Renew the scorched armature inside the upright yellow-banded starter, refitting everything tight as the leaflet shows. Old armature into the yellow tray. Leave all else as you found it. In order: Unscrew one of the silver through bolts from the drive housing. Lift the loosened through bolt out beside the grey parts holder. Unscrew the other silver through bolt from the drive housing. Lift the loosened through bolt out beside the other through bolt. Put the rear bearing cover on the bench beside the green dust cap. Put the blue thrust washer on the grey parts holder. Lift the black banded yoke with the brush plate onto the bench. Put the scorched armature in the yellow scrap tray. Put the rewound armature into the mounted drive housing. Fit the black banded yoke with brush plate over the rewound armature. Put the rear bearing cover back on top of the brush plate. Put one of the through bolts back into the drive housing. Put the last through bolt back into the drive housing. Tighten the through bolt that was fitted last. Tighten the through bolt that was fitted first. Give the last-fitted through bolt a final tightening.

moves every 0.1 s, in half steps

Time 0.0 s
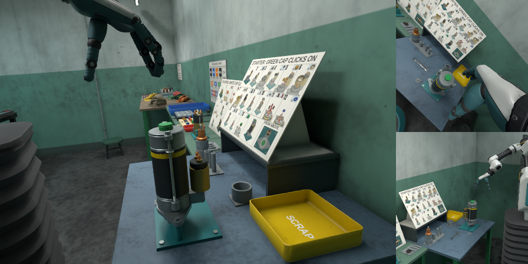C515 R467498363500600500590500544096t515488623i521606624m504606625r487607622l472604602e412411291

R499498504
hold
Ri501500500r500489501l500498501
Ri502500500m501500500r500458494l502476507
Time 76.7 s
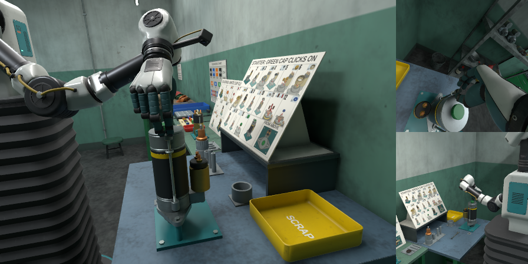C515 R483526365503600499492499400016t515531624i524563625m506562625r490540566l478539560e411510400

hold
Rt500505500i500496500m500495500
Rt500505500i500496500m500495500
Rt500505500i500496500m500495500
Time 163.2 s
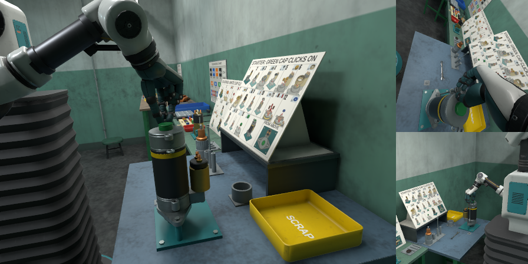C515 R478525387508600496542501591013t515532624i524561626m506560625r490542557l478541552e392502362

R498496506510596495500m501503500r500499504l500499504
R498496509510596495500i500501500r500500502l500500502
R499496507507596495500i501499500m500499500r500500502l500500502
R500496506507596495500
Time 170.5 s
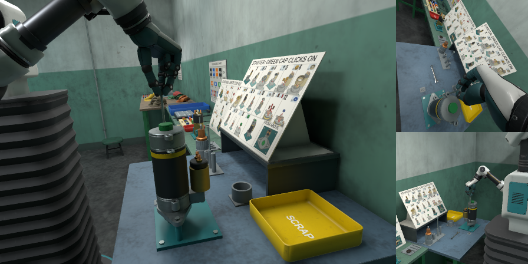C515 R479509388502600498557500582001t515537624i524554625m506552625r489543556l478541551e395496360

R499452502503536503500
R499434502503526503500
R497416503502516501500
R499406502500508500500
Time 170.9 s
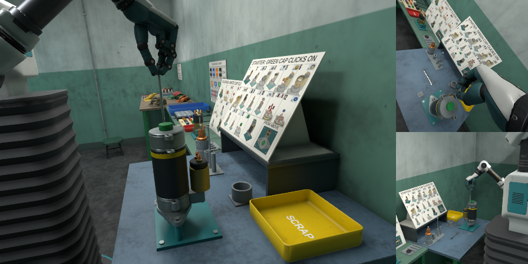C515 R479495388500600500575500567001t515537624i524554625m506552625r489543556l478541551e398492359

R503412508
R525442538
R549476572t499508498i499495499
R563500592
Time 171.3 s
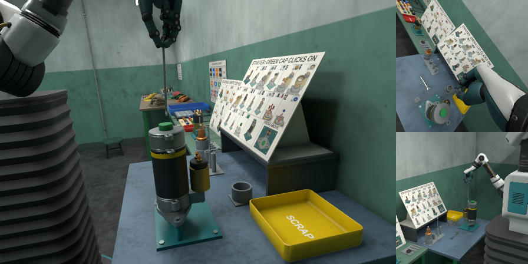C515 R484483394500600501575499566000t515538624i524554625m506552625r489543556l478541551e412491374

R565514596t499508497m500495498
R556532591t500509496
R549548584t500510496i498494497m499494497
R545560579t501510496m499495497
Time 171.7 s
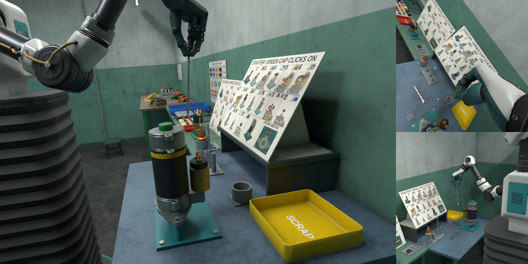C515 R496489413499600500575500566000t515538624i524553626m506552625r489543556l478541551e422494399

R545566576t501510497i498495498
R544568578
R544568578
R542568576
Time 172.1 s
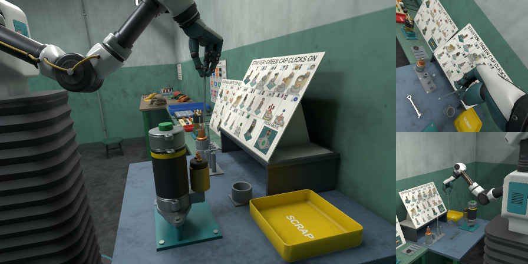C515 R506503429499600500575500566000t515538624i524554626m506552625r489543556l478541551e423496415

R538568572
R526570565
R514568551
R504558538
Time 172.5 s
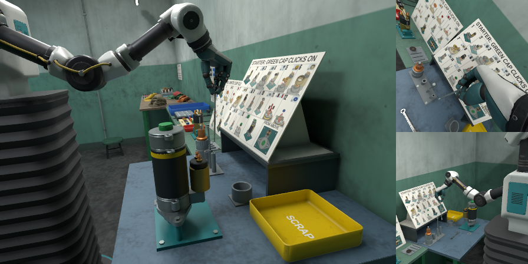C515 R513518442499600500575500566000t515538624i524554626m506552625r489543556l478541551e422497425

R498546527
R497524516t499506498i499495498m500497499
R495508506
hold
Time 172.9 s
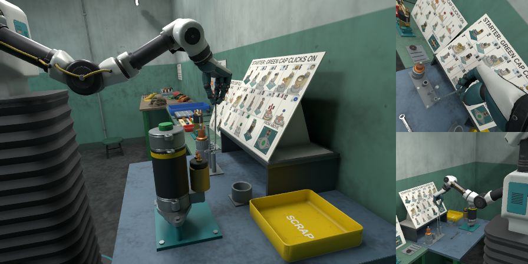C515 R513525446500600500575500566000t515538624i524554625m506552625r489543556l478541551e421499428

hold
hold
hold
hold
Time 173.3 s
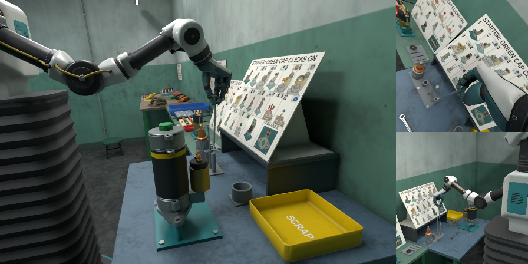C515 R513525446500600500575500566000t514538624i524553625m506553625r489543556l478541551e420499428

R489502504500500494500
R478508504501500490500
R473510503500500487500
R476508503499500489500
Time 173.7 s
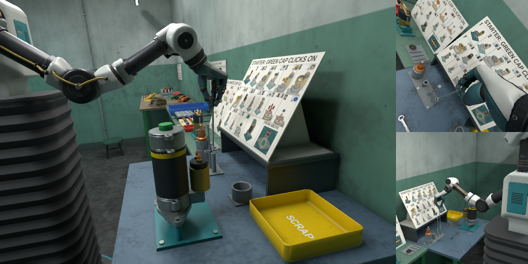C515 R510526446506600500575495566000t514538624i524553625m506553625r489543556l478541551e416506427

R485504503
hold
R499496502
hold
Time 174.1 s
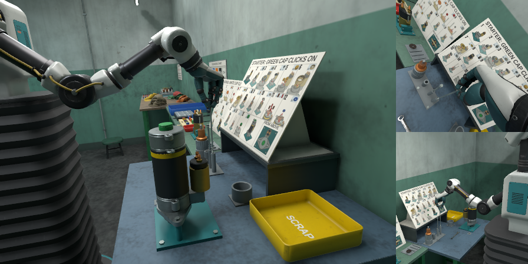C515 R508527446508600500575494566000t514538624i524553625m506553625r489543556l478541551e414508428

hold
R496496502501500498500
hold
hold
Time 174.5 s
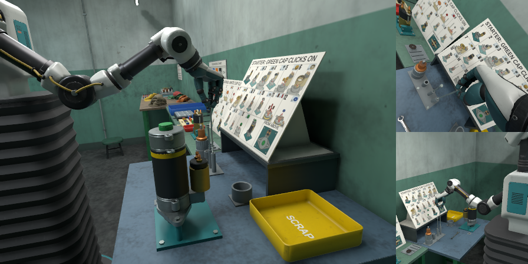C515 R508528446509600501575493566000t514538624i524553625m506553625r489543556l478541551e413509427

R499496502
hold
hold
R499496502
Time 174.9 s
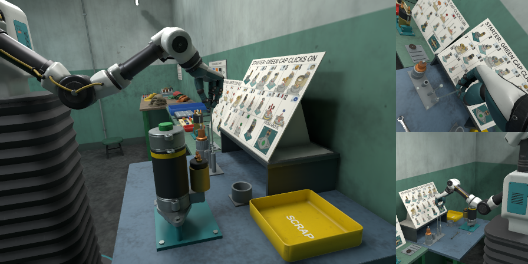C515 R508528446509600501575493566000t514538624i524553625m506553625r489543556l478541551e414509427

R500496500
hold
hold
hold
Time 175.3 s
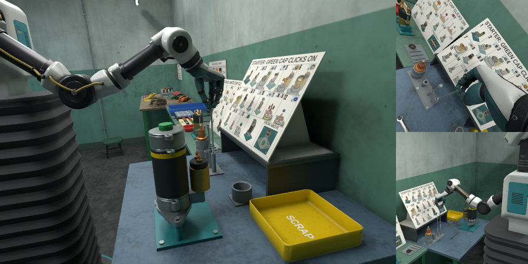C515 R509528446509600501575493566000t514538624i524553625m506553625r489543556l478541551e414508427

hold
hold
hold
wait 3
R499498502
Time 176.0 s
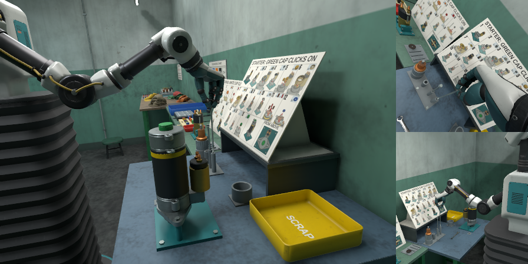C515 R509528446509600501575493566000t514538624i524553625m506553625r489543556l478541551e414508427

R499500502
hold
R496500502
R496500502
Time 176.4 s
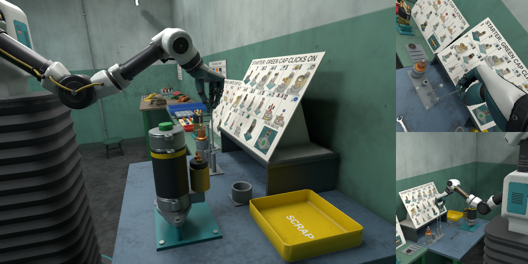C515 R509528446509600501575493566000t514538624i524553625m506553625r489543556l478541551e414508427

R497500503
hold
R497500503
R497500500i499497499m500496498
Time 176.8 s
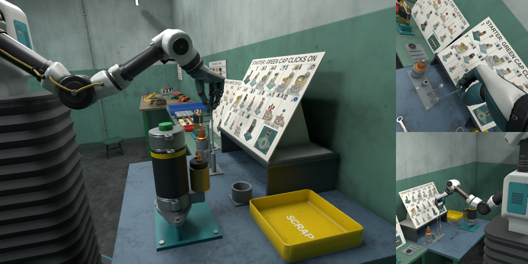C515 R509529446509600501575493566000t514538624i524553625m506553625r489543556l478541551e414509427

R497500500
R497498500
hold
hold
hold
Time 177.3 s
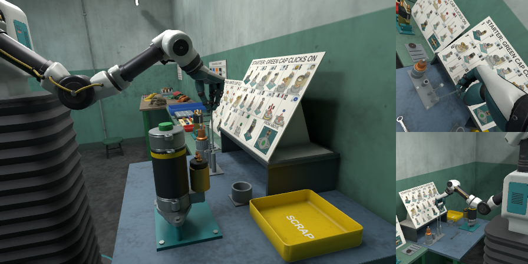C515 R509529446509600501575493566000t514538624i524554625m506553625r489543556l478541551e413509427

R497516503
R497538503
R496552502
R497550500
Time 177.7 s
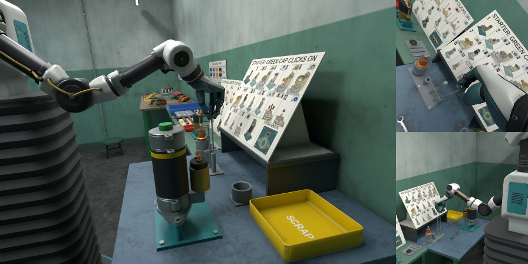C515 R509538446509600501575493566000t514538624i524554625m506553625r489543556l478541551e412511427

R497548500
R497540500
R499520502
R497504503
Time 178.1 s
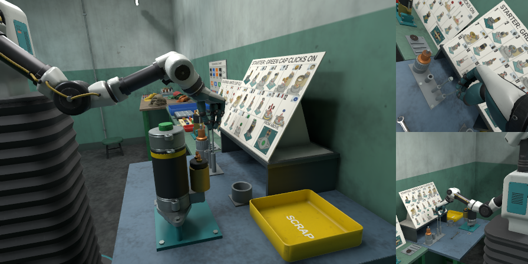C515 R509545446509600501575493566000t514538624i524554625m506553625r489543556l478541551e410512427

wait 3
Rt500503499i499498499m500498499
R499496502t500499500i500499500m500499500
Rt500498500i500502500m500502500
Rt500496500i500504500m500505500
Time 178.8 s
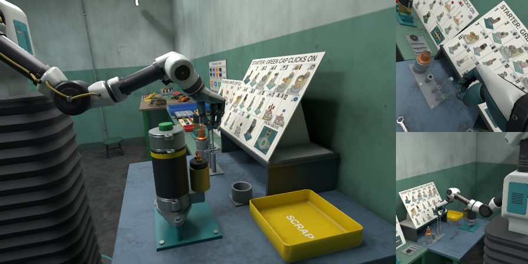C515 R509545446509600501575493566004t515536624i524555626m506554625r489543556l478541551e410512427

R497496500t500490500i501512500m500514500r500499502l500499501
Rt500478500i500525499m500523499r500499504l500499504
Rt500470500i500528500m500530500l500499503
Rt501468501i499534500m500531501r500499506l501499505
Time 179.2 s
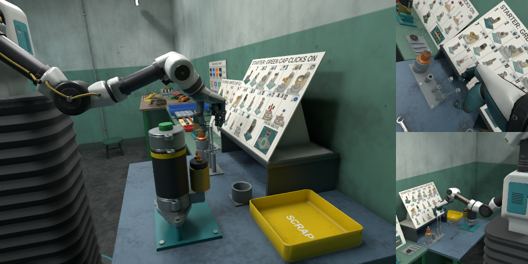C515 R509545446509600501575493566059t514509625i525583626m506583626r490542560l478540555e410512427

Rt501480500i499521500m500525500l501499504
Rt500488498r500499505l501499504
Rt500495499i500504499r500500502
Rr500500502
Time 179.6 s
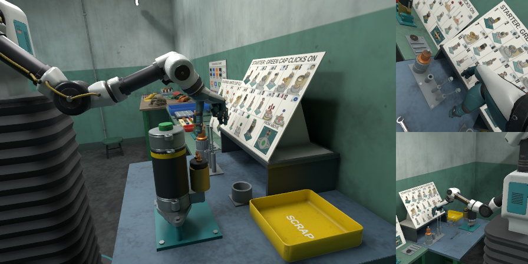C515 R509545446509600501575493566095t515492624i524601625m506602625r490541565l479539559e410512427

hold
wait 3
R497486503
R497468503
R497454500
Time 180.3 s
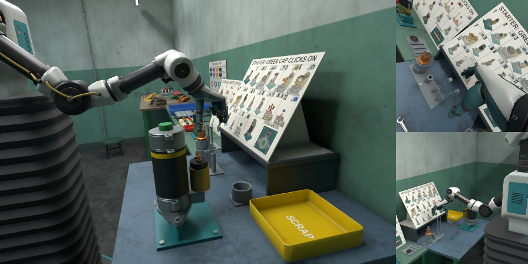C515 R509543446509600501575493566096t515491624i524602625m506602625r490541566l479539559e410512427

R495448496
R492452488
R488456477
R482464466
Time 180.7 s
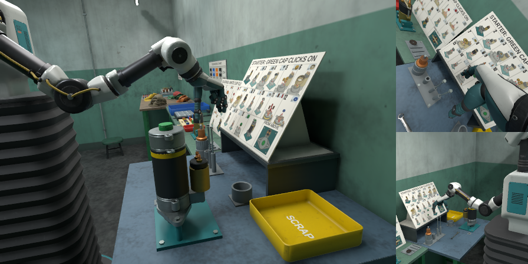C515 R508533443509600501575493566096t515491624i524602625m506602625r490541566l479539559e412511425

R478470458
R478476455
R478478452
R477480451
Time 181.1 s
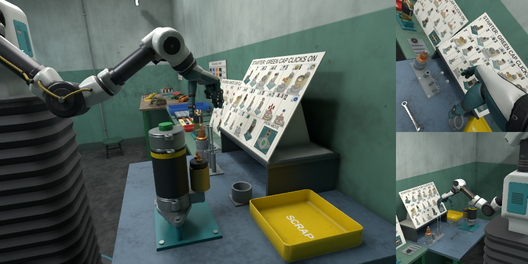C515 R504528433509600501575493566096t515491624i524602625m506602625r490541566l479539559e410513417

R478480452
R478482452
R478484452499500502500
R477484451
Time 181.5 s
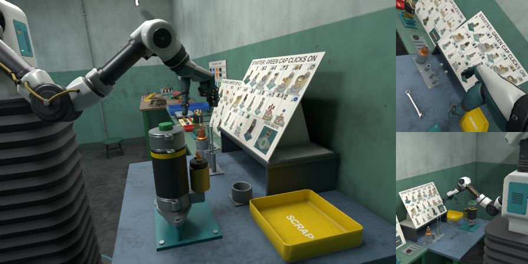C515 R499525423509600500575493566096t515491624i524602625m506602625r490541566l479539559e408514406

R477486451500502503500
R477486451
R477486451500502503500
R477488451500502503500
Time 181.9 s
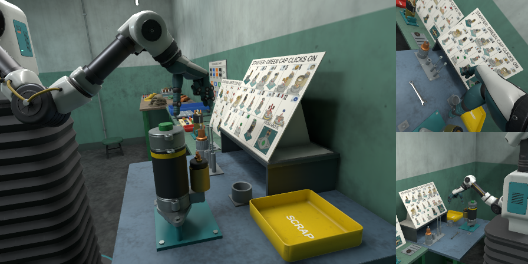C515 R495523412507600500576494565096t515491624i524602625m506602625r490541566l479539559e405514394

R478490449500502503500
R478492449500502503500
R477490451500504503500
R477492451500504503500
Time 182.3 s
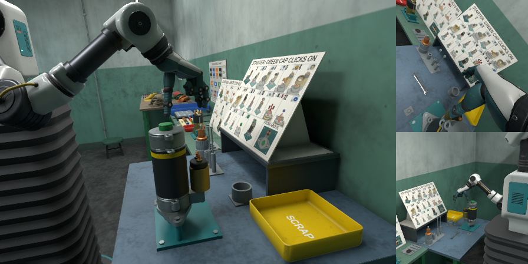C515 R491522402506600500577496564096t515491624i524602625m506602625r490541566l479539559e400511381

R478492449500502503500
R478492449499502504500
R477492451499504504500
R477492451
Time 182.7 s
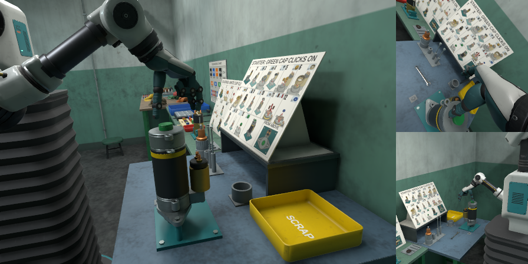C515 R486521390503600500579498562096t515491624i524602625m506602625r490541566l479539559e395506368

R478492449500502503500
R479494450500502503500
R480502453500504503500
R482518463
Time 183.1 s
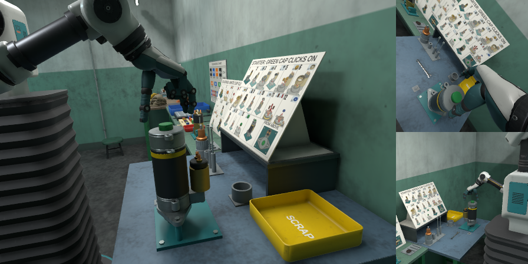C515 R482521379501600500580500560096t515491624i524602625m506602625r490541566l479539559e388498357

R489534480
R495544493
R499544502
R499532502
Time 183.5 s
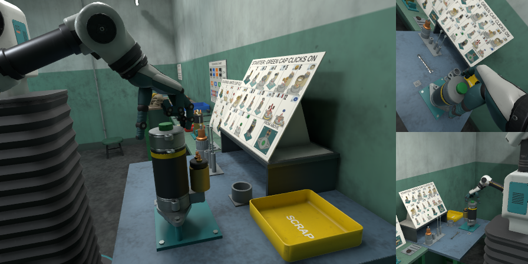C515 R480528376500600500580500560096t515491624i524602625m506602625r490541566l479539559e384499355

R499514502
hold
hold
hold
Rt500505500i500494500m500495500
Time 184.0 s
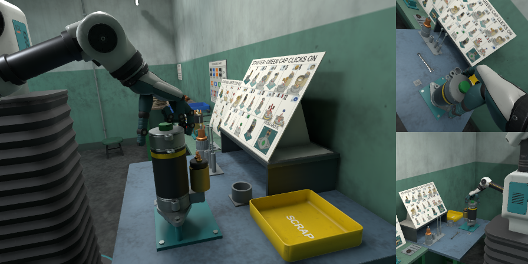C515 R480532376500600500580500560096t515491624i524602625m506602625r490541566l479539559e384500356

hold
Rt500505500i500495500m500495500
Rt500505500i500495500m500495500
Rt500505500i500494500m500495500
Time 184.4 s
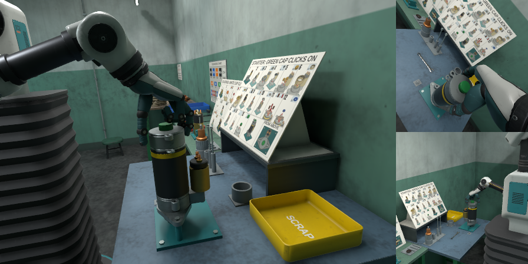C515 R480532376500600500580500560082t515498624i524595625m506596625r490541566l479539559e384500356

Rt500505500i500499500m500495500
Rt500505500m500495500
Rt500505500m500495500
Rt500505500m501500500
R497496503t500502500i500498500m500499500
Rt500508501i499494501m500495500r500500498l500500499
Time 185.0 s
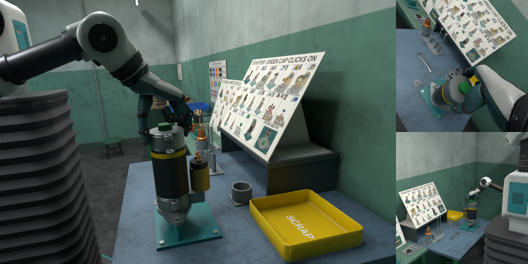C515 R480532376500600500580500560073t515505624i524593625m506592625r490541566l479539559e384500356

Rt500515500i499491501m500490500r500500497l501500497
R499492502t501517499i499491500m500489499
R499484502t501517499r500500497l501501497
R499472502i500492500r500500497
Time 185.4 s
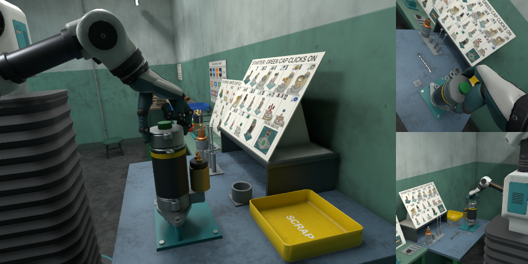C515 R480530376500600500580500560070t515506625i524591625m506591625r490540562l479540556e384500356

R497462503m500491499l500500498
R497454503r500500497l500500498
R499446502
R492450525r500501497l500501498
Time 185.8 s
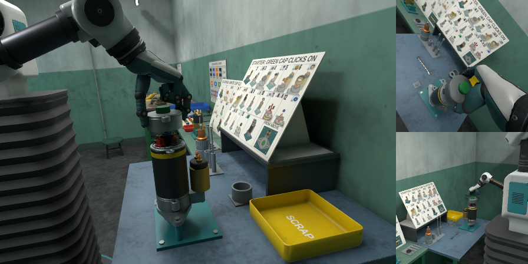C515 R480521376501600500580500560070t515506625i524591625m506591625r490540559l479540553e385496353

R479470561
R467492590
R464508603r500501498l500501499
R465528602
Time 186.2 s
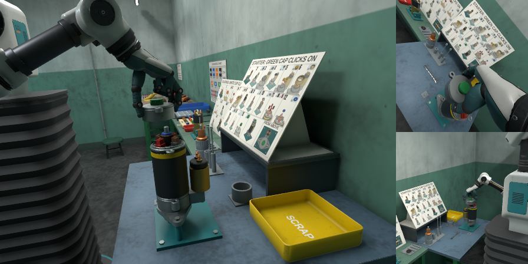C515 R474521394501600500580500560070t515506625i524591625m506591625r490542557l478541552e385502358

R470552590
R473574577
R477586567
R477592560
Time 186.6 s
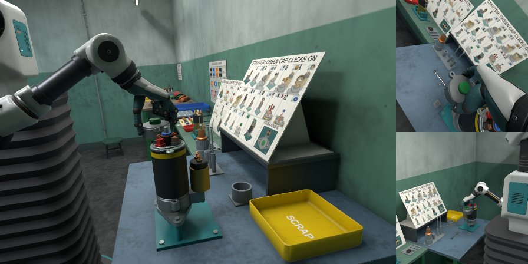C515 R469537410500600500580500560070t515506625i524591625m506591625r490542556l478541551e381521376

R479592558
R479594558
R479592558500500500500
R481590550
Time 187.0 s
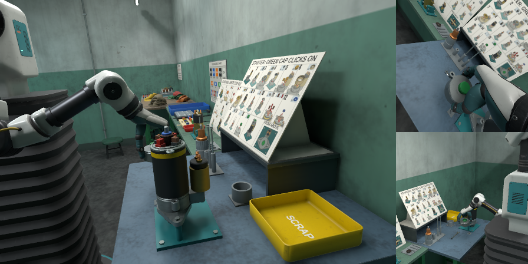C515 R464558422500600500580500560070t515506625i524591625m506591625r490542556l478541551e372532396

R486586538
R489584525
R495578515
R498566506
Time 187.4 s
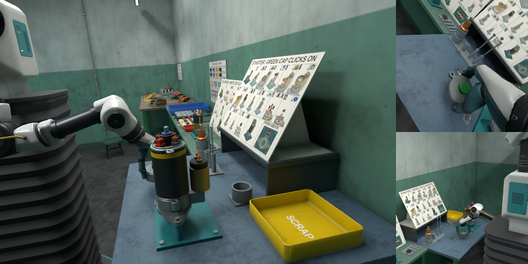C515 R463576426500600500580500560070t515506625i524591625m506591625r490542556l478541551e366535406

R499550502
R499532502
R499518502
R499508502
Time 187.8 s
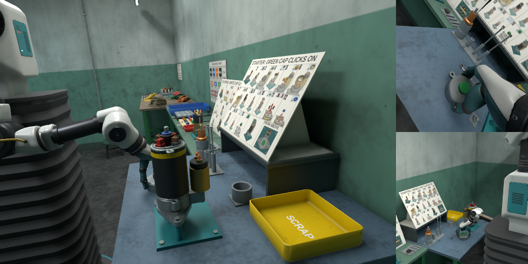C515 R463583426500600500580500560070t515506625i524591625m506591625r490542556l478541551e365535407

hold
R499500502
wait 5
R499496502
hold
hold
hold
R500498503t501510500i499495501m500495500r500501500
R500500503t500502500i500499500m500499500r500501500
Rt500498500i500502500m500502500r500499500
Rt500497500i500504500m500504500r500499500
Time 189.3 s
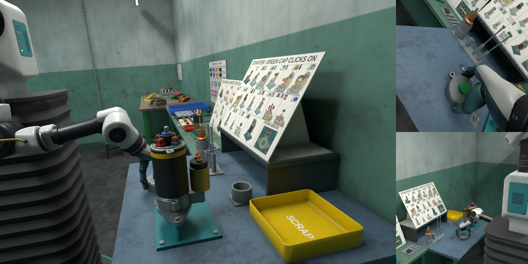C515 R463583426500600500580500560073t515504624i524592625m506592625r490542557l478541551e366535407

Rt500492500i500508500m500508500r500499501l500499501
Rt500486499i500509500m500512500r500500503l500499504
Rt500489499i500505500r500499504l500499503
Ri500504499r500499507l501498503
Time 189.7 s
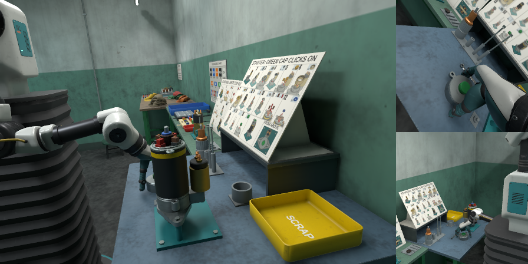C515 R463583426500600500580500560096t515491624i524602625m506603625r490541559l478540554e365535407

Rm500501500r500499505l501498503
Rr500500504l501499503
hold
Rl500500502
Rr500500501
hold
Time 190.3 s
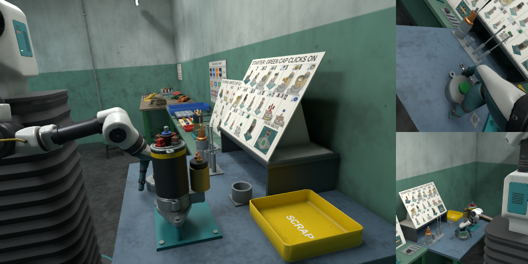C515 R463583426500600500580500560096t515490624i524604624m506604625r490540566l479539559e365535407

Rl500501501
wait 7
R500488500
R499468502
R500444500
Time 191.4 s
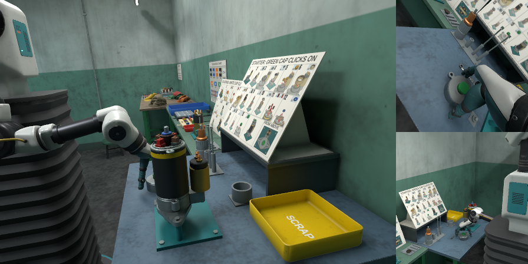C515 R463581426500600500580500560096t515490624i524604624m506604625r490540566l478539560e366535407

R501424498
R504410493
R506404484
R508402475
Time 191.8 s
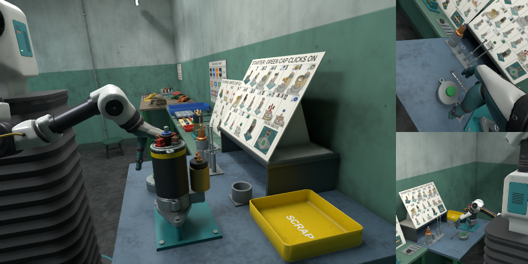C515 R464563424501600500580500559096t515490624i524604624m506604625r490540566l478539560e369534402

R511400469
R512400468
R512400468
R513404464499498502500
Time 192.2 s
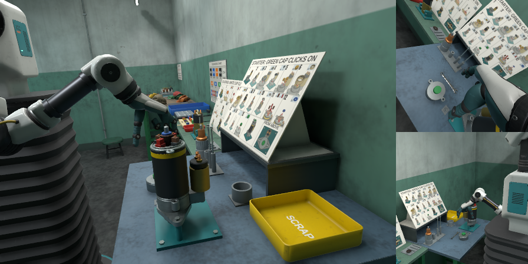C515 R466543417501600500580500559096t515490624i524604624m506604625r490540566l478539560e377528389

R516408453500492500500
R521420442500486500500
R526436427502478501500
R529450417502472501500
